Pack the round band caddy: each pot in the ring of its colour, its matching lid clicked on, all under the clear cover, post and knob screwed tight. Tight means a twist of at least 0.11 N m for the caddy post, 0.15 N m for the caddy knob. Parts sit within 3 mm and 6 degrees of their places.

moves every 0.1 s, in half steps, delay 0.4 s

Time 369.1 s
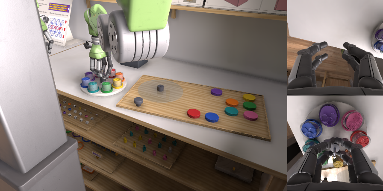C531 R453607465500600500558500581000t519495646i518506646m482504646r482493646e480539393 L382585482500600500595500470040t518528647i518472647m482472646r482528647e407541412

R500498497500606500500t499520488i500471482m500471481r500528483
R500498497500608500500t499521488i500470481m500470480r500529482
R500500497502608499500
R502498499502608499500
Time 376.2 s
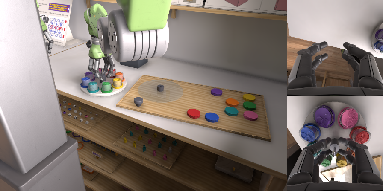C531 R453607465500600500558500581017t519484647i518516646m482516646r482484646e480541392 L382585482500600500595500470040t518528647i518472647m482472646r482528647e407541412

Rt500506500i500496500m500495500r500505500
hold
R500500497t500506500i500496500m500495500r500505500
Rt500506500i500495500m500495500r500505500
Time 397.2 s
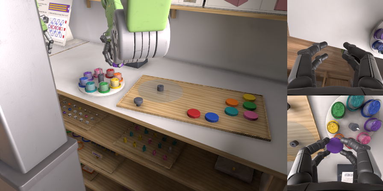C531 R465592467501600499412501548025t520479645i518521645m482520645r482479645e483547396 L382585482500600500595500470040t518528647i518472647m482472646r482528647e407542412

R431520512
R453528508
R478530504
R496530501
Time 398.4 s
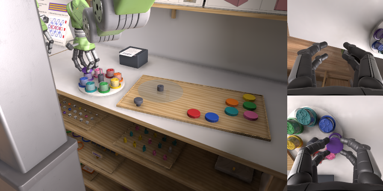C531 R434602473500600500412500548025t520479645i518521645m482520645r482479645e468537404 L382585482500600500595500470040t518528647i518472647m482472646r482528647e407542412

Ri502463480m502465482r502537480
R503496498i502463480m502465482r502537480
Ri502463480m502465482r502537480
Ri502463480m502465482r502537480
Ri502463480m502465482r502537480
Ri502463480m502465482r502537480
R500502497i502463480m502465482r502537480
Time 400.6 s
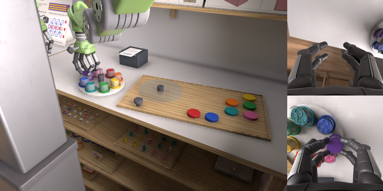C531 R434606474500600500412500548025t519479645i518521645m482520645r482479645e468538404 L382585482500600500595500470040t518528647i518472647m482472646r482528647e407543412

Ri502463480m502464482r502538480
Ri502463480m502464482r502538480
Ri502463480m502464482r502538480
Ri502463480m502465482r502538479
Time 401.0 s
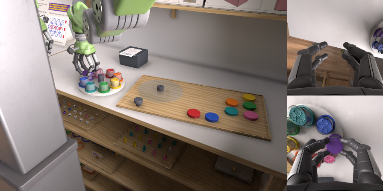C531 R434606474500600500412499548025t519479645i518520645m482520645r482478645e468538405 L383585482500600500595500470040t518528647i518472647m482472646r482528647e407543412

Rt499513495i501480492m501481493r501521492
R504510495t500501500i500499500m500499500r500501500
R504506495t500499500i500501500m500501500r500499500
R504504495t500499500i500501500m500501500r500499500
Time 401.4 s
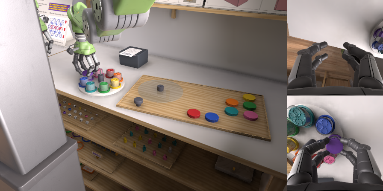C531 R434606474500600501412499548025t519479645i518520645m482520645r482478645e468538405 L383585482500600500595500470040t518528647i518472647m482472646r482528647e407543412

R504502495t500499500i500501500m500501500r500499500
Rt500498500i500501500m500502500r500498500
R502498496t499490501i500510501m500510501r500491501
R502496496t499486501i500515501m500515501r500487501
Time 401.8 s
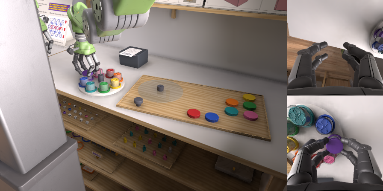C531 R434606474500600500412500547030t520477645i518523645m482523645r482476645e468538404 L382585482500600500595500470040t518528647i518472647m482472646r482528647e407543412

R502490496t499490501m500512501r500490501
R502482496i500506500m500505500
R500470497i500501500m500501500r500499500
R499460496
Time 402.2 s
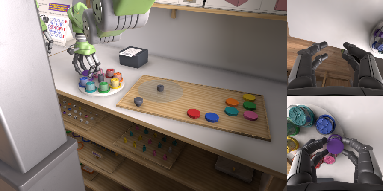C531 R434606474500600500412500547048t519468646i518531646m482531646r482468646e468538404 L382585482500600500595500470040t518528647i518472647m482472646r482528647e407543412

R511448494
R532442489
R560452483
R586470478
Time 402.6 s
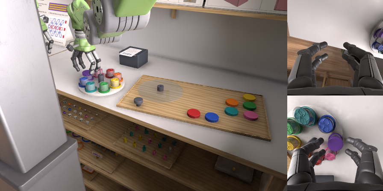C531 R434601474500600500412500548058t518463647i518537646m482537646r482464646e468538404 L382585482500600500595500470040t518528647i518472647m482472646r482528647e407543412

R603488474
R609500472
R608504473
R608506473
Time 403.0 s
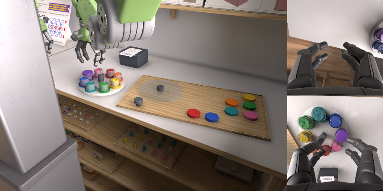C531 R446591471499600501412499548058t518463647i518537646m482537646r482464646e475544400 L382585482500600500595500470040t518528647i518472647m482472646r482528647e407543412

R607506472
R607506472
R608506473
R609508472
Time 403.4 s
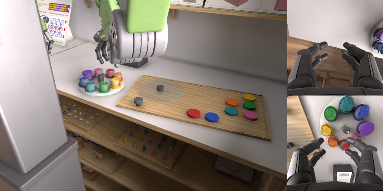C531 R470591465499600501412499548058t518463647i518537646m482537646r482464646e487551393 L383585482500600500595500470040t518528647i518472647m482472646r482528647e407543412

R609508472
R608506473
R608506473
R607506472
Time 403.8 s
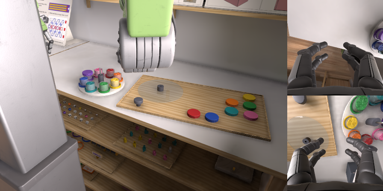C531 R493592460499600501412499548058t518463647i518537646m482537646r482464646e497554386 L382585482500600500596500470040t518528647i518472647m482472646r482528647e407543412

R607506472
R605506473
R605506473
R607506472
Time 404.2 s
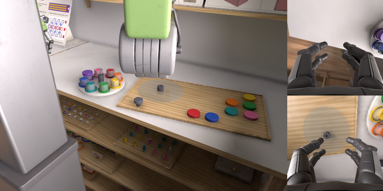C531 R517594454499600500412499547058t518463647i518537646m482537646r482464646e506556382 L382585482500600500596500470040t518528647i518472647m482472646r482528647e407543412

R607506472
R605504473
R605502473
R605504473
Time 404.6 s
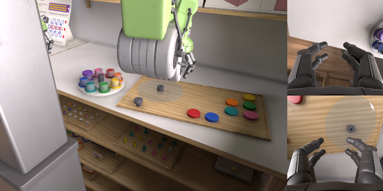C531 R540595449499600500412499548058t518463647i518537646m482537646r482464646e514555379 L382585482500600500596500470040t518528647i518472647m482472646r482528647e407543412

R605506473
R605504473
R605504473
R605506473
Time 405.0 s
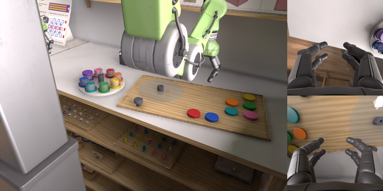C531 R563597443499600500412499547058t518463647i518537646m482537646r482464646e524554380 L382585482500600500595500470040t518528647i518472647m482472646r482528647e407543412

R602510475e555464506 Le501502502
R593514477e553466507
R578520481 Le500494500
R556528485
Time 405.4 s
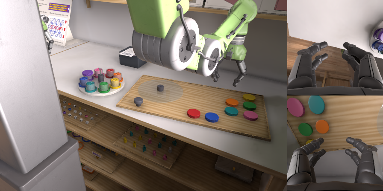C531 R587598437499600500412499547058t518463647i518537646m482537646r482464646e537549381 L383585482500600500595500470040t518528647i518472647m482472646r482528647e407543412

R534530492
R512532496
R500526500
R497518500
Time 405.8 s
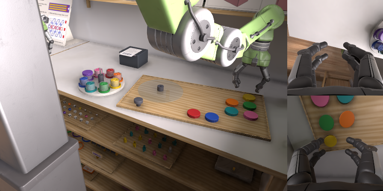C531 R604603433499600499412499547058t518463647i518537646m482537646r482464646e547543382 L383585482500600500596500470040t518528647i518472647m482472646r482528647e407542412

R497508500
hold
hold
hold
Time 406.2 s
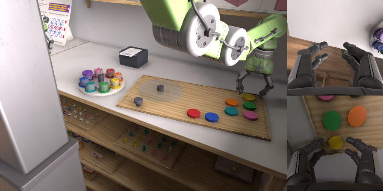C531 R606609433499600500412500548058t518463647i518537646m482537646r482464646e548544382 L383585482500600500595500470040t518528647i518472647m482472646r482528647e407542412

hold
hold
R496498498
hold
R497500500
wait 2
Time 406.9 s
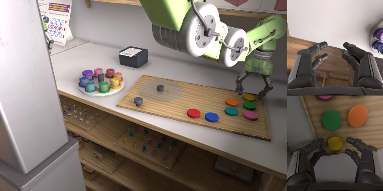C531 R606609433500600500412500548058t518463647i518537646m482537646r482464646e548544382 L383585482500600500595500470040t518528647i518472647m482472646r482528647e407542412

R499514498t500503500i500498500m500497500r500503500
R499528498t500508500i500492500m500492500r500508500
R499520498t500512500i500488500m500488500r500512500
R500506500t500512500i500489500m500488500r500512500
Rt500505500i500490500m500494500r500505500
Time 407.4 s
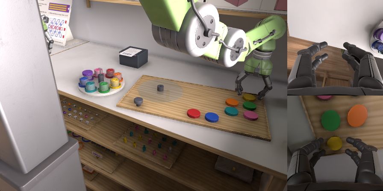C531 R606610433500600500412500548058t518463647i518537646m482537646r482464646e548544382 L383585482500600500595500470040t518528647i518472647m482472646r482528647e407542412

Rt500505500i500496500m500495500r500505500
Rt500501500i500501500m500499500r500501500
Rt500513496i500485495m500484495r500517495
Rt500523490i500470486m500469486r500531486
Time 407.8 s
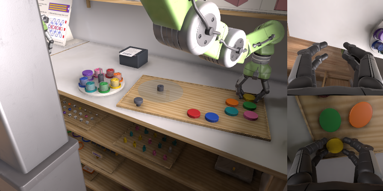C531 R606614433500600500412500548033t518476647i518525646m482525646r482475646e548545383 L383585482500600500595500470040t518528647i518472647m482472646r482528647e407542412

Rt500527487i500463481m500463481r500536481
R498498497t500522490i500468485m500468485r500531485
R498490497t499521491i500470487m500470487r500529487
R499480498t498519492i500471488m500473488r500527488
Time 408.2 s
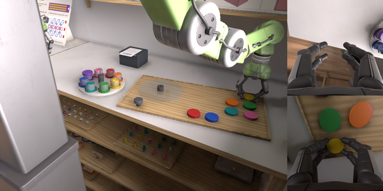C531 R606614433500600500412500548027t519479646i518522646m482522646r482479646e548545383 L383585482500600500595500470040t518528647i518472647m482472646r482528647e407542412

R497464500
R492450499
R478436501t498517493i500473489m500475490r500525490
R458430504t498520492i500470487m500472488r500528488
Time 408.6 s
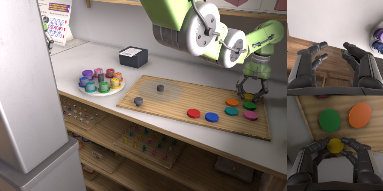C531 R606612433500600500412500547026t520480645i518522645m482521645r482480645e548545382 L383585482500600500595500470040t518528647i518472647m482472646r482528647e407542412

R433436508
R412448514
R399466516i501471488
R392482517
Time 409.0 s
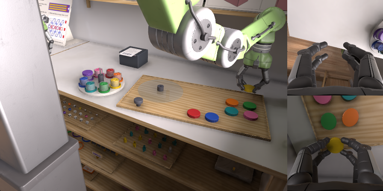C531 R601599434500600500412500548027t519480646i518522645m482521645r482479645e544545381 L383585482500600500595500470040t518528647i518472647m482472646r482528647e407542412

R389494516t499519492i501472488m501473488r501527488
R389498516
R392500517i501472488m501474489r501526489
R392500517
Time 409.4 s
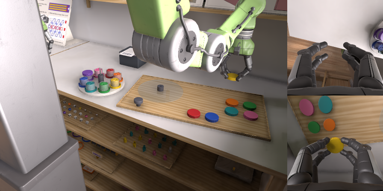C531 R580591437501600501412500548027t519480646i518522645m482521645r482479645e532549380 L382585482500600500595500470040t518528647i518472647m482472646r482528647e407542412

R389500516
R389500516
R391500515
R391500515
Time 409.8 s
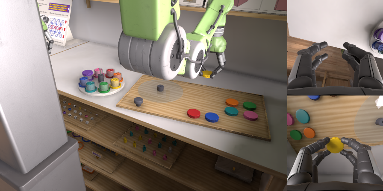C531 R556591442501600500412501548027t520480646i518522645m482521645r482479645e520552377 L383585482500600500595500470040t518528647i518472647m482472646r482528647e407542412

R392502517t498519492i501471488m501474489r501527489
R392500517i501471488m501474489r501527489
R392500514i501472488m501474489r501527489
R392498514i501472488m501474489r501527488
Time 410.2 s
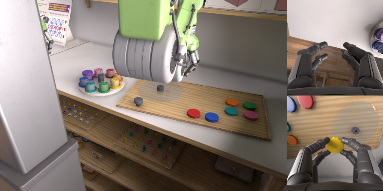C531 R532591445501600500412501548027t520480646i518522645m482521645r482479645e510554376 L382585482500600500595500470040t518528647i518472647m482472646r482528647e407542412

R394498515i501472488m501474489r501526488
R394498515t498517493i501475490m502477491r502523490
R394500515t498519492i502472488m502474489r502526488
R394502515i502472488m502474489r502526489
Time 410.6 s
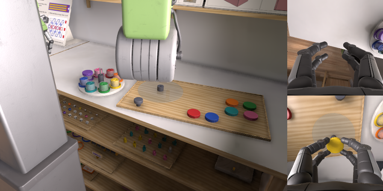C531 R508591449501600500412501548027t520480646i518522645m482521645r482479645e502555377 L382585482500600500595500470040t518528647i518472647m482472646r482528647e407542412

R401506515i502472488m502473489r502527489
R411510512i502472488m502473489r502526489
R430520508i502472488m502474489r502526489
R452528506i502472488m502474488r502526488
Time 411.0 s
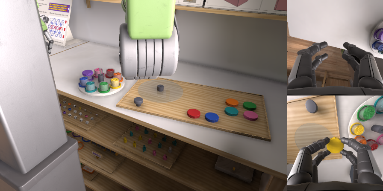C531 R484592454501600499412501548027t519480646i518522645m482521645r482479645e494556382 L382585482500600500595500470040t518528647i518472647m482472646r482528647e407542412

R477532503i502472489m502474489r502526489
R494530499i502472488m502474489r502526489
R500520497t498516494i502475490m502477491r502523491
R502512496t498513496i502480493m502482494r502518494
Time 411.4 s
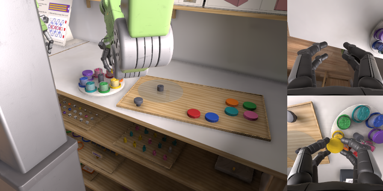C531 R468596456501600499412501548027t519480646i518522645m482521645r482479645e487557386 L382585482500600500595500470040t518528647i518472647m482472646r482528647e407542412

Ri502480493m502482494r502518494
Ri502481493m502482493r502518493
Rt499513495i502481493m502482493r502518493
Ri502482494m502483494r502517493
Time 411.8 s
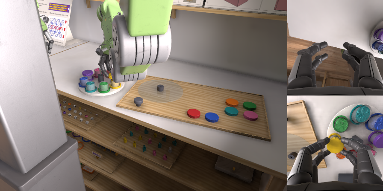C531 R467601456500600500412500548027t519479646i518522645m482521646r482479646e487560385 L383585482500600500595500470040t518528647i518472647m482472646r482528647e407542412

Rt499512496i502483494m502483494r502517494
Ri502483494m502483494r502517494
R503500498i502482494m502483494r502517494
Ri502482494m502483494r502517494
R502498496i502482494m502483494r502517494
Ri502483494m502483494r502517494
Ri502483494m502483494r502517494
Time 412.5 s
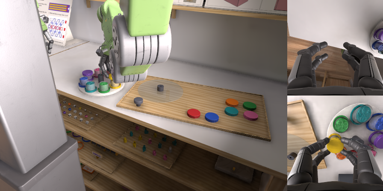C531 R467602456500600500412500548028t519479646i518522645m482522646r482479646e487560385 L382585482500600500595500470040t518528647i518472647m482472646r482528647e407542412

Ri502483494m502483494r502517494
R502502499i502483494m502483494r502517494
R502508499i502483494m502483494r502517494
R502512499i502483494m502483494r502517494
R500516497i502483494m502483494r502517494
R500514497i502483494m502483494r502517494
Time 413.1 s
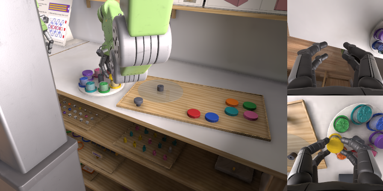C531 R467602456500600500412500548028t519479646i518522645m482522646r482479646e487560385 L382585482500600500595500470040t518528647i518472647m482472646r482528647e407542412

Rt499513495i502481493m502482493r502518493
Ri502481493m502482493r502518493
Ri502481493m502482493r502518493
Ri502481493m502482493r502519493
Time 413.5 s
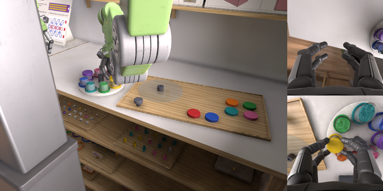C531 R468605456500600500412500548028t519479646i518522645m482522646r482479646e488561384 L382585482500600500595500470040t518528647i518472647m482472646r482528647e407542412

Rt499520491i502472488m502473488r502527488
R500500497t499521491i502470487m502471487r502529487
R500502497t499521491i502470487m502470487r502530487
R500506497i502470486m502470487r502529486
R500510497i502470486m502470487r502529486
R500516497t499524489i502466483m502467484r502533483
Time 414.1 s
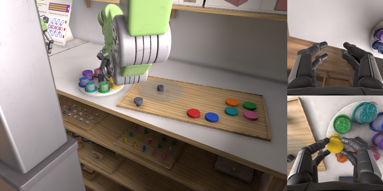C531 R467605456500600500412500548027t519480646i518522645m482521645r482479646e488561384 L382585482500600500595500470040t518528647i518472647m482472646r482528647e407542412

R502518496t499527487i502462480m502464481r502536481
Rt498528486i502461479m502463480r502537480
Ri502461480m502463481r502537480
Ri502462480m502463481r502537480
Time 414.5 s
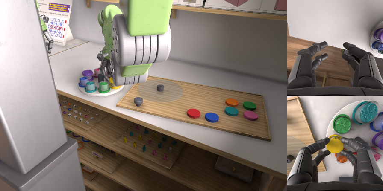C531 R467606457500600501412500547026t519479646i518522645m482521645r482480645e488561384 L382585482500600500595500470040t518528647i518472647m482472646r482528647e407542412

Ri502462480m502464481r502537480
R502510496t499514494i501479492m501480492r501520492
R502508496t500499500i500499500m500499500r500500501
R502506496i500501500m500501500r500499500
